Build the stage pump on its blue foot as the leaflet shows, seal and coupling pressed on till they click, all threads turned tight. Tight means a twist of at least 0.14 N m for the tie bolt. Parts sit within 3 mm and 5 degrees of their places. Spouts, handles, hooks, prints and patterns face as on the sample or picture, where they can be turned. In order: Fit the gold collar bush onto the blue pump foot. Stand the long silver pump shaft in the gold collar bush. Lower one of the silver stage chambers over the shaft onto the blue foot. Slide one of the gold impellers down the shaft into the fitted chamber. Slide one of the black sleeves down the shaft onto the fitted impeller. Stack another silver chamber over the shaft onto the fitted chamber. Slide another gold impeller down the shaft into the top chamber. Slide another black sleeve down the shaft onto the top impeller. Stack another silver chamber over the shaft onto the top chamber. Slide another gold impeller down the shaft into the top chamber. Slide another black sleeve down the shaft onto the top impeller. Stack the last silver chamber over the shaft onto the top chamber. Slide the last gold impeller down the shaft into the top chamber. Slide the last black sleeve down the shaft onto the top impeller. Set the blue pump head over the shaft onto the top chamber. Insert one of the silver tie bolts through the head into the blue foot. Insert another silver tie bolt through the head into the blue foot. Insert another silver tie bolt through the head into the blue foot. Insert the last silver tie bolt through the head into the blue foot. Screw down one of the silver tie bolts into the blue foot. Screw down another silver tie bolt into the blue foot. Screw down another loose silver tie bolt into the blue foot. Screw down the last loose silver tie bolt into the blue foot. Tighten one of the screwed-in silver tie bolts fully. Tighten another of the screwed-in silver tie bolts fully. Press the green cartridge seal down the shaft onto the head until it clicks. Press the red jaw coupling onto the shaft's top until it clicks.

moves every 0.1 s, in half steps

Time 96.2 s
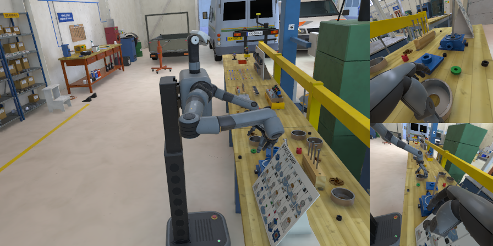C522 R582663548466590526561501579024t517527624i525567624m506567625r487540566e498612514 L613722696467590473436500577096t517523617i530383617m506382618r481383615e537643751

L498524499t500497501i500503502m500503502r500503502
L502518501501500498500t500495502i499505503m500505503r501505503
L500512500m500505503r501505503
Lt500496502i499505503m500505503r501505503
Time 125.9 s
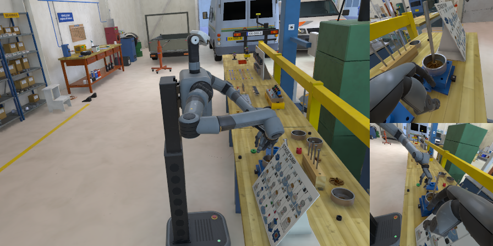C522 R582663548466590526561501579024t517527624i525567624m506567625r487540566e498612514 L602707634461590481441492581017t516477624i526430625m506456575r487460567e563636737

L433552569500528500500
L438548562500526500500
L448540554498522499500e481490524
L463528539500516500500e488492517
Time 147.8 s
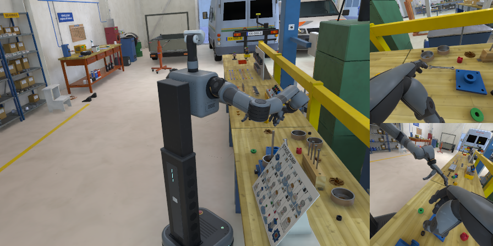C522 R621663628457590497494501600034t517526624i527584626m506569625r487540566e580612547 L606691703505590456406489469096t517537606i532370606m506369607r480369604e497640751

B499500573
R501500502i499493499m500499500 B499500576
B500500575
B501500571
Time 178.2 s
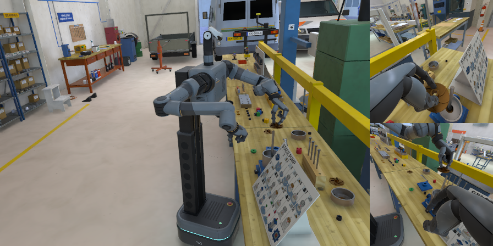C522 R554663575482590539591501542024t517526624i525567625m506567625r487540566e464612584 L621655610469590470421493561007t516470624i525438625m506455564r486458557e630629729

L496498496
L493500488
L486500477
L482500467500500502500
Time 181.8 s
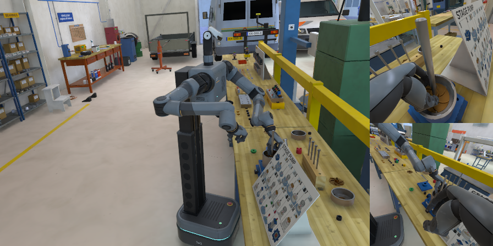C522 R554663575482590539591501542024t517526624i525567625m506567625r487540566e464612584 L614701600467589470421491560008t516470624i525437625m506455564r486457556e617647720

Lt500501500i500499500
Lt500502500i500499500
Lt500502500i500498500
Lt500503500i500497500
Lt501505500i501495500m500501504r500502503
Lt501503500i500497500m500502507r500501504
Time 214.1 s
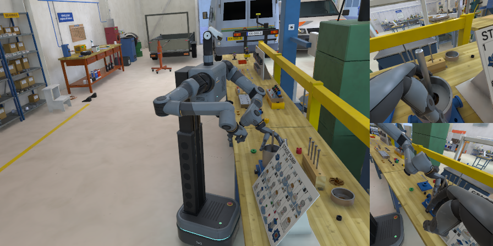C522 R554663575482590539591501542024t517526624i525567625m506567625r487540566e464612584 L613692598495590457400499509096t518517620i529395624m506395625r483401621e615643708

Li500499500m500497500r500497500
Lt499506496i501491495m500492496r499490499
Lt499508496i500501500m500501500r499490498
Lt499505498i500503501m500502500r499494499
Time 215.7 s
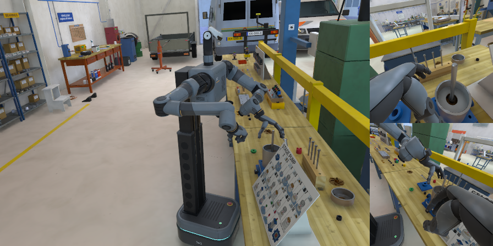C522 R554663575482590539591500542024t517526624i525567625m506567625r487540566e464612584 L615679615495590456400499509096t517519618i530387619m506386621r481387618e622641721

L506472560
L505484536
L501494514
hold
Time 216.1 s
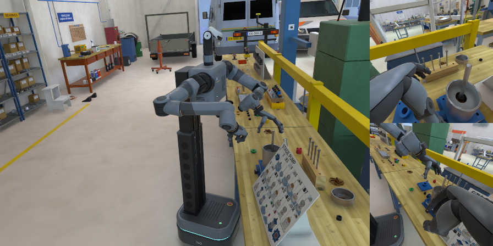C522 R554663575482590539591500542024t517526624i525567625m506567625r487540566e464612584 L615676622495590456400499509096t517519618i530387619m506386621r481387618e624640730

hold
hold
Lm500501500
Lt500499501i500502502m500514501r500504501
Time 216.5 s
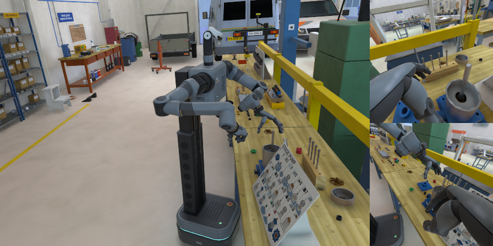C522 R554663575482590539591501542024t517526624i525567625m506567625r487540566e464612584 L615676622495590457400499509096t517519618i530387619m506387621r481387618e624640729

Lt500497502i499504503m500539495r503530501
Lt500495504i499507504m500562472r505564481
Lt500494503m500554457r505565456
Lt500496502m500531461r503541450
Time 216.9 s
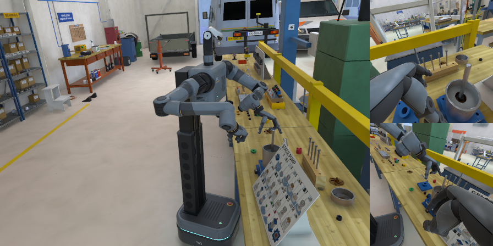C522 R554663575482590539591501542024t517526624i525567625m506567625r487540566e464612584 L615676622495590457400499509075t517514621i529393623m506452589r487455590e624640729

Lm500509479
Lm500502492
Lr500500496
L500498502t500496501i500504501
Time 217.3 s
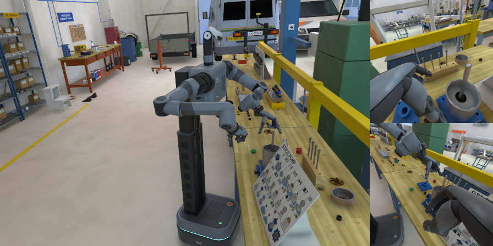C522 R554663575482590539591501542024t517526624i525567625m506567625r487540566e464612584 L615676622495590457400499509071t517513622i529394624m506456575r487460568e624640729

L503492508500504500500t500490502i499510502
L507488520500508500500t500489501i499511501r500500499
L515484539500514502500t500488501i499513500
L524486560500520502500t500488500i499510500e516470585
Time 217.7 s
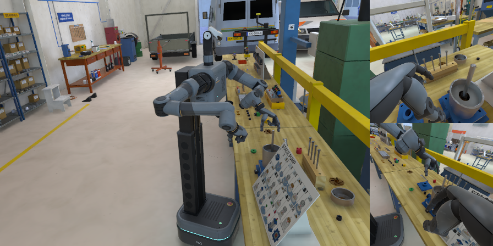C522 R554663574482590539591500542024t517526624i525567625m506567625r487540566e464612584 L617673627491590457401499517051t517500624i528409625m506456575r487460567e626638736

L532492582502524500500t500488500i499511500e512460613
L537496596502528500500t500488500i499512500e499450630
L537498602500528502500t500488500i499511500e486438637
L537498602500528502500t500489500i499511500e473430630
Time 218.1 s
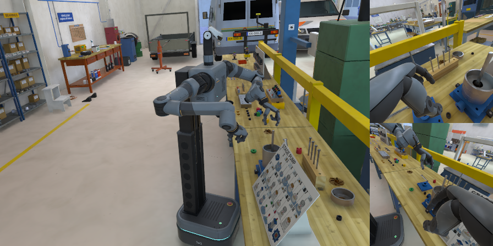C522 R554663575482590539591500542024t517526624i525567625m506567625r487540566e464612584 L625672648483590461407498536030t517486624i526423625m506456575r487460567e626627762

L537500600502528502500t500492500i500505500e465420619
L539500599502528502500t500493500i500506500e456410605
L539500599500526502500t500497499i499509498m500500499e450402588
L537500600500526502500t500502500i500502500m500500499e449398572
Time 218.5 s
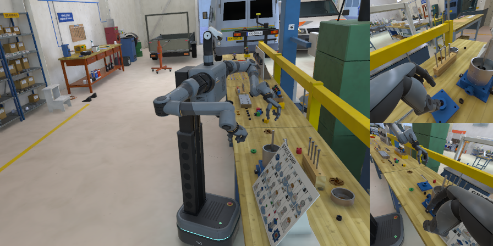C522 R554663575482590539591500542024t517526624i525567625m506567625r487540566e464612584 L632672670474591466416497555017t517478623i525432624m506456575r487460567e617609785

L539502601502528502500t499500500i500501500m500500501
L539502595502528500500t501485497i499512497m500500499r500500498
L534506582500524500500t500499500i500499500m500500501r500499500
L529508570500520500500t500500501r500500501
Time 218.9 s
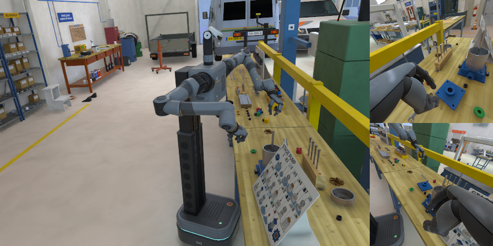C522 R554663575482590539591501542024t517526624i525567625m506567625r487540566e464612584 L640673689468591472428496569010t517473623i525436624m506456575r487460566e607591794

L525518566502520502500i501492502r500500501
L525532566502522502500
L525544566502524502500
L525558570502526502500
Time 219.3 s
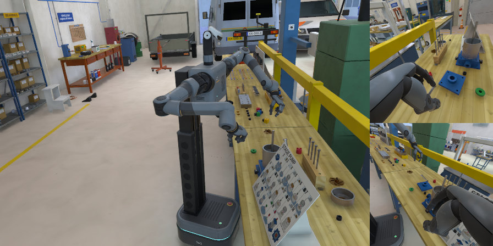C522 R554663575482590539591500542024t517526624i525567625m506567625r487540566e464612584 L645681704464591478440495580017t517477624i526430625m506456575r487460567e605587794

L525566572502528502500
L525570574500530500500t500500499
L525570574500530500500
L525570572502528502500e527544482
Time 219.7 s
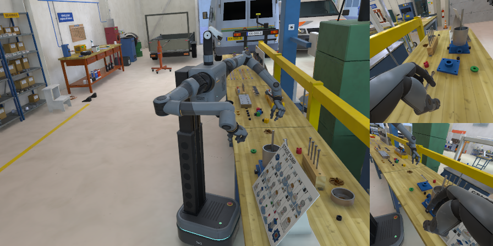C522 R554663575482590539591500542024t517526624i525567625m506567625r487540566e464612584 L651696720459590487458494590017t517477623i526430625m506456575r487460567e609594793

L525570572502528502500
L527570574502528500500
L527570574502528500500
L525564566502526500500
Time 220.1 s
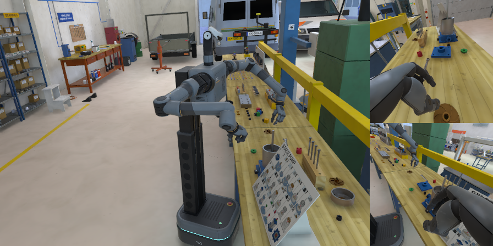C522 R554663575482590539591500542024t517526624i525567625m506567625r487540566e464612584 L656711736457590496477493597017t517477623i526430625m506456575r487460567e615606788

L520554555502520500500
L515536539502514500500
L510522523502510500500
L505510510
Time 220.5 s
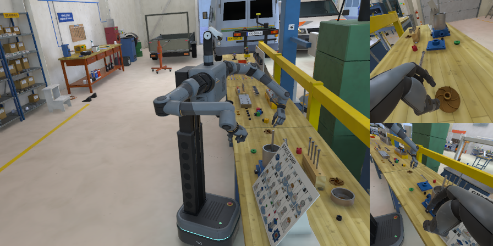C522 R554663575482590539591501542024t517526624i525567625m506567625r487540566e464612584 L659718744456590501487493599017t517477623i526430625m506456575r487460567e618615783

L500502504
hold
hold
L494502498
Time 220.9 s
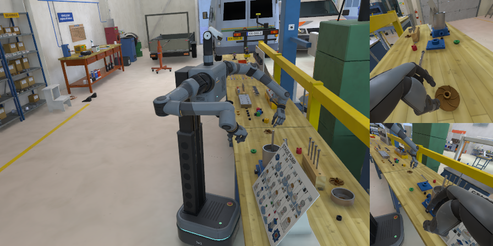C522 R554663575482590539591501542024t517526624i525567625m506567625r487540566e464612584 L659718744456590501487492599017t517477623i526430625m506456575r487460567e618615783

L486506497
L472512498e495492508
L464516499e493490511
L466520498498500498500
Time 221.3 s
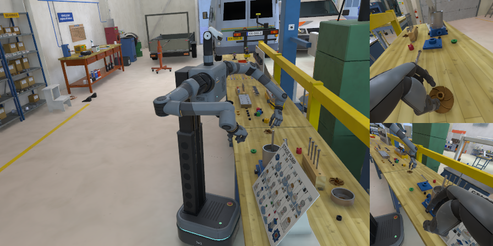C522 R554663575482590539591501542024t517526624i525567625m506567625r487540566e464612584 L653721743456590501487492599017t517477623i526430625m506456575r487460567e616614785

L474524498
L488526499
L496524498t500498500i500504500
L500518500t500496500i499506500
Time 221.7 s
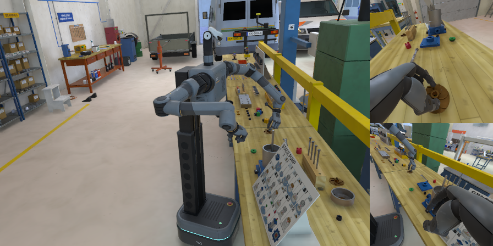C522 R554663575482590539591501542024t517526624i525567625m506567625r487540566e464613584 L650726743457590500487493599016t517476623i525432625m506456575r487460567e616617785

L500512502
Lt500496500i499506499
Lt500497500i499506499
L500500500t500497500i500501500
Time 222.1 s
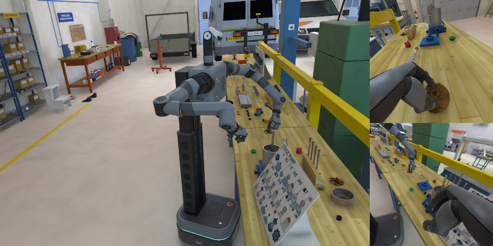C522 R554663575482590539591501542024t517526624i525567625m506567625r487540566e464613584 L650727743457590500487493599009t517472623i525438625m506456575r487460567e616618784

Lt500501500i500501500
Lt501496499i500504499m500500498r500500499
Lt501493498i500508497m500500497r500500497
hold
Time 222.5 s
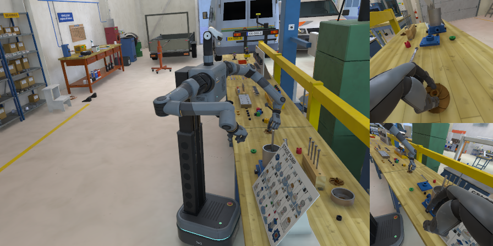C522 R554663575482590539591501542024t517526624i525567625m506567625r487540566e464613584 L650727743457590500487493599008t517472623i525439624m506456573r487460565e616618784

L500498500t500493499i499507498m500500497r500500497
L500494500t501493499m500500497r500500497
L500486500m500500497r500500497
L500476500i500508498m500500497r500500497
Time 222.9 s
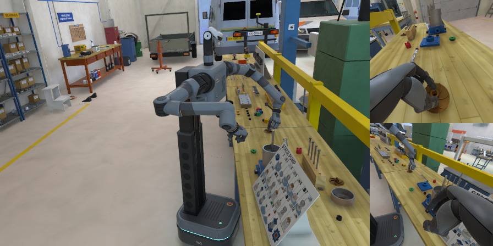C522 R554663575482590539591501542024t517526624i525567625m506567625r487540566e464613584 L650725743457590500487493599007t516471623i525439625m506456570r487460561e616617785

L500464500
L500456500t502492498m500500497r500499497
L500462500
L500474500m500500497r500499498
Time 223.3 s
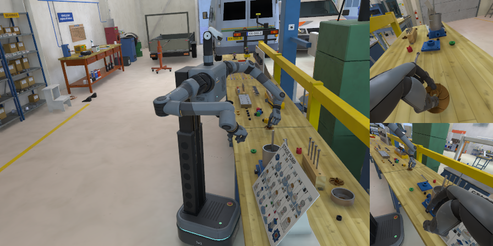C522 R554663575482590539591501542024t517526624i525567625m506567625r487540566e464613584 L650718743457590501487493599007t516471623i525439625m506456567r487459558e614611788

L500488500
Lm500500497r500499499
L500498500
hold
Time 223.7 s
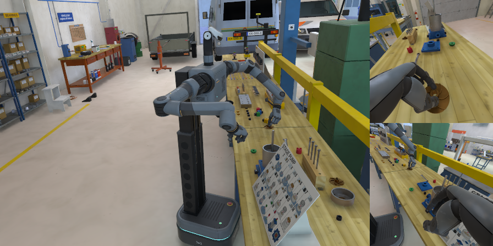C522 R554663575482590539591501542024t517526624i525567625m506567625r487540566e464613584 L650717743457590500487493599007t516471623i525439625m506456564r487458557e614610788

L500498498
L499494490
L496488478
L493478456e504480498
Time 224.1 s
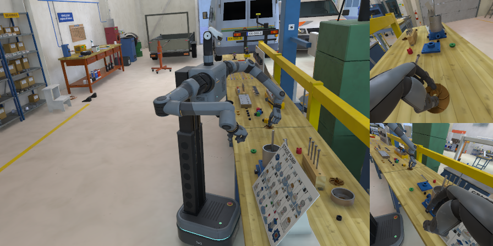C522 R554663575482590539591501542024t517526624i525567625m506567625r487540566e464613584 L650715740457590501487493599007t516471623i525439625m506456563r487458557e614609788

L489468435e510476493
L486460419
L483456409
L483452405
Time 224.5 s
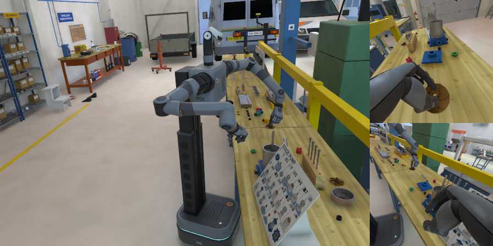C522 R554663575482590539591501542024t517526624i525567625m506567625r487540566e464612584 L647707722457590501487493599007t516471623i525439625m506456563r487458557e616604787

L483452405
L485454405
L485456403e522488476
L483454403e524488470
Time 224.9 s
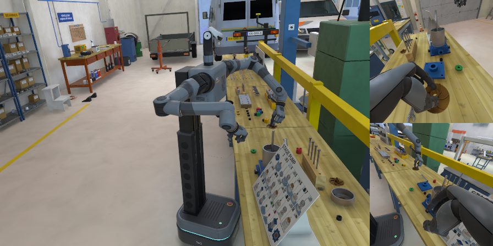C522 R554663575482590539591501542024t517526624i525567625m506567625r487540566e464612584 L644697701457590501487493599007t516471623i525439625m506456563r487458557e619602783

L483454403e526490466
L483456405e527490462
L483456405
L483456405
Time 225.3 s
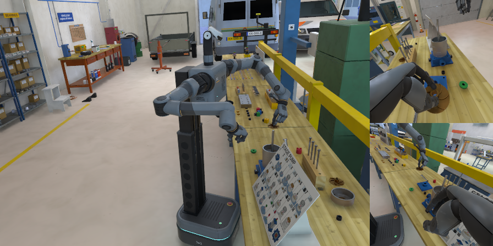C522 R554663575482590539591501542024t517526624i525567625m506567625r487540566e464612584 L640688680457590501487493599007t516471623i525439625m506456563r487458557e625600775

L483456403
L485456403
L485456403e526492440
L483456405e527488434
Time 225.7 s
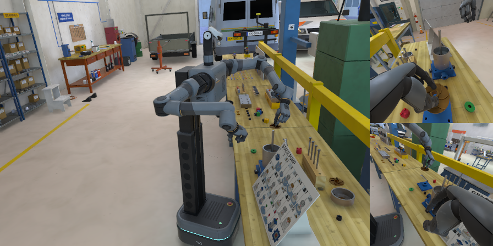C522 R554663575482590539591501542024t517526624i525567625m506567625r487540566e464612584 L637678659457590501487493599007t516471623i525439625m506456563r487458557e631599763

L483456405e523488432
L483456405e519488430
L483456405e517488425
L485454405t503492498i499508497m500499500r500499499
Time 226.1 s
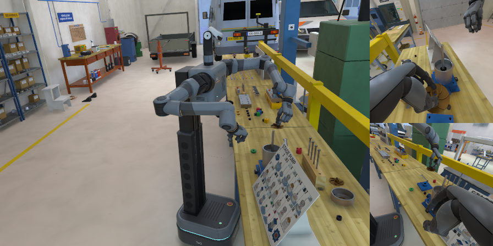C522 R554663575482590539591501542024t517526624i525567625m506567625r487540566e464612584 L633669639457590501487493599007t516471623i525439625m506456563r487458557e635596748

L485454405
L483454405
L483454405
L483456405e492484416
